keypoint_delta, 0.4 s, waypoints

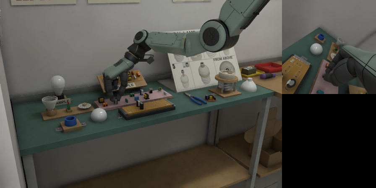R -105 430 1042, -6 100 -3, -92 -7 -38, 0, tips 19 45 149, 22 66 150, 8 52 80, -13 49 72. Base. Camera 472, 0 37 93, 100 -1 0

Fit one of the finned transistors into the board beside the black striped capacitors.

R506460498500500501499500502t501510497i502490497m500501496r500501496 B500500500
